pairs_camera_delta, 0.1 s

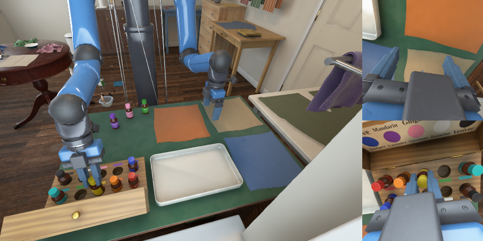R -261 178 490, 6 92 38, -97 14 -20, 21. L 132 -46 740, -3 74 67, -25 -66 71, 94. Base. Camera 569, 3 -74 -67

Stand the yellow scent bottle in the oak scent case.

R: position x=+0 y=+3 z=+4 grip=-21 | L: position x=+0 y=+0 z=+0 | base forward=+0 left=+0 turn_left=+0.0
